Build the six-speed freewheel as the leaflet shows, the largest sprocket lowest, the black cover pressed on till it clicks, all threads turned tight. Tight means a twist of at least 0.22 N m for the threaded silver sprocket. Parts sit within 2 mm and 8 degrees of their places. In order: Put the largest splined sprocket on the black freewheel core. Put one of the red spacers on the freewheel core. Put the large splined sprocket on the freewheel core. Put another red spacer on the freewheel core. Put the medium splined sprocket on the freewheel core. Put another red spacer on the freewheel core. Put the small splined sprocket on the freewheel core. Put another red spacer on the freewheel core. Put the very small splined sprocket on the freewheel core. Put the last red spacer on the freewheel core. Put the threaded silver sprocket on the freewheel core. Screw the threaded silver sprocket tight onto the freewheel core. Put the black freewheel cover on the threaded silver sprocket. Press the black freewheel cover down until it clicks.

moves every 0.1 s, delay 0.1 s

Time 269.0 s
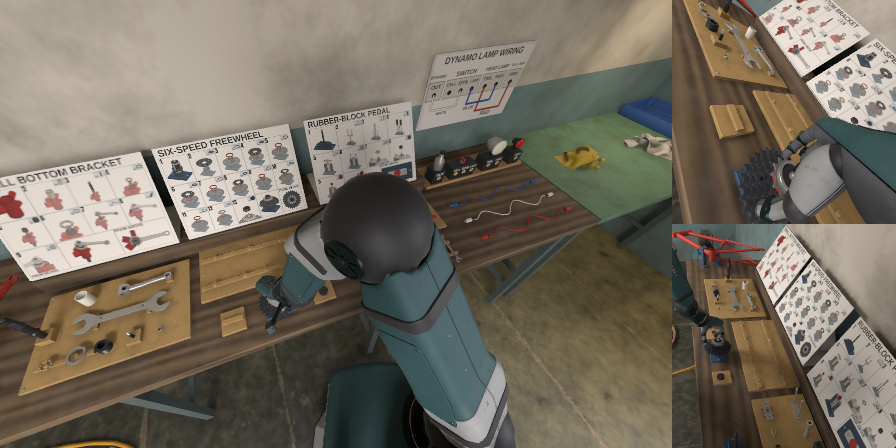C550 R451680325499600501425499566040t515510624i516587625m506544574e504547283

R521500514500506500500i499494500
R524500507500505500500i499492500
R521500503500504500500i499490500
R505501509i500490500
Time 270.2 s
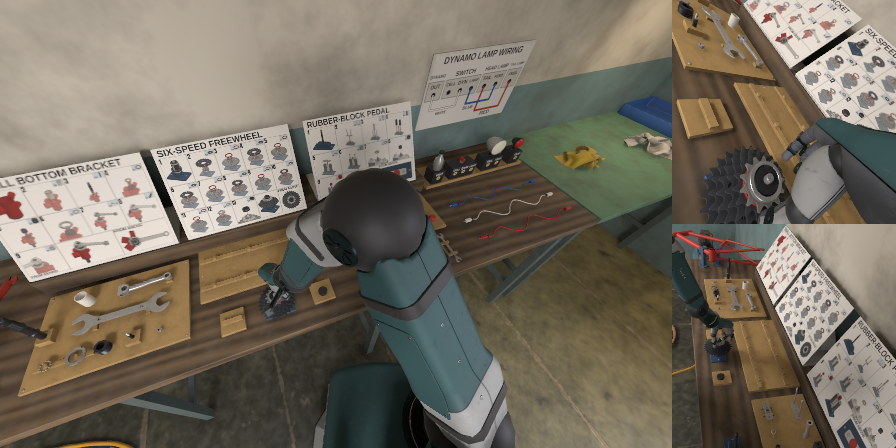C550 R450680332499600501427499569043t509505624i515583625m506544574e503550288

R503500491t510510501
R505499495t508510500
Rt506507500
hold
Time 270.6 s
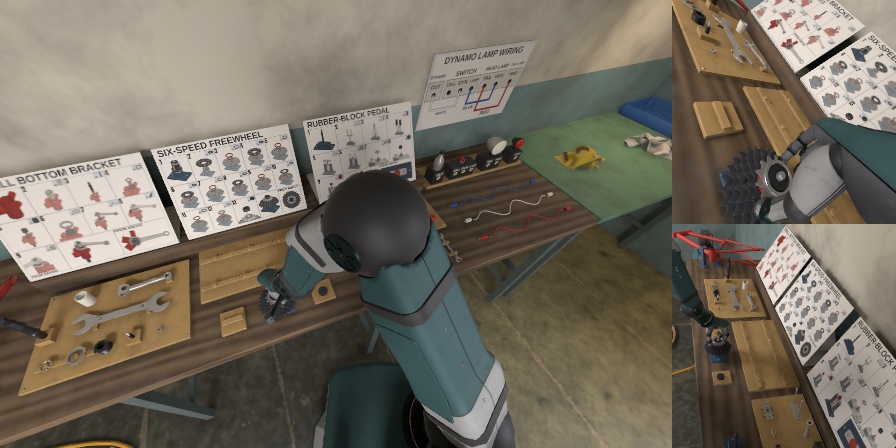C550 R451680329499600501426499567037t517511624i515583625m506544574e504549286

R500501500500500500500
R500500500t501503500
hold
Rt500502500
R498498499t500502500
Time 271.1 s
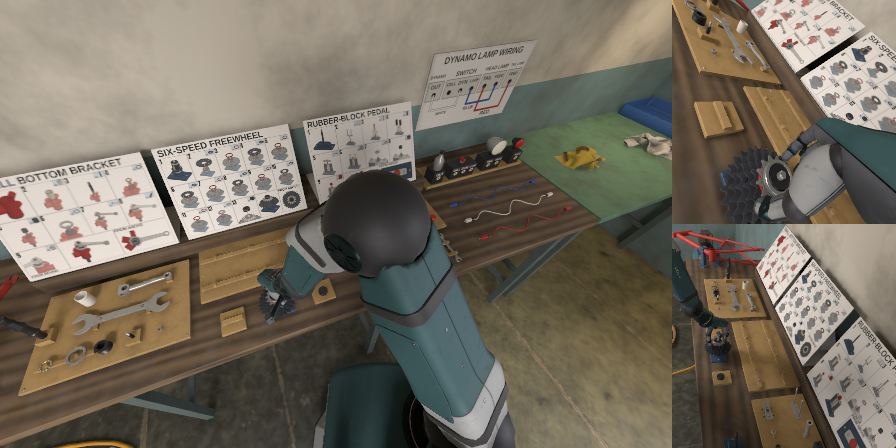C550 R451680329499600501426499567037t518512624i515583625m506544574e504548285

R498495498t499501500
R499495493500499500500
R501497489500498500500t499501500
R504501491t498498500
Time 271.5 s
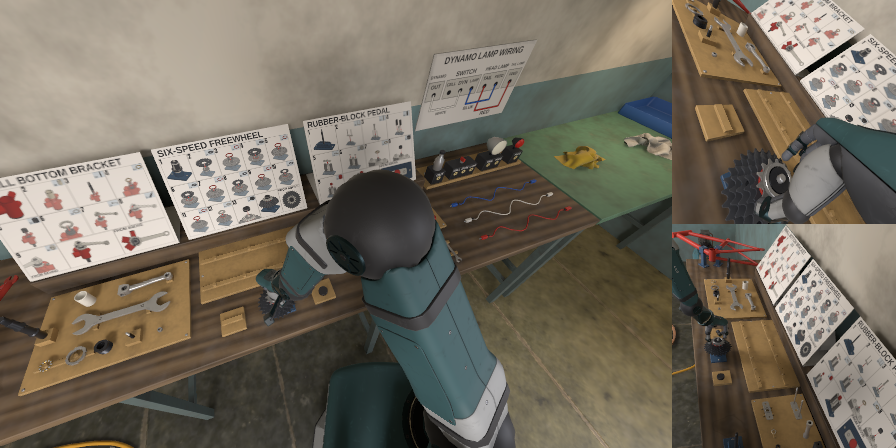C550 R450678327499600501425499566036t517512624i515583625m506544574e505547283

R506504495
R506507497
R506508498
R506508500499501499500t500499500i500497501
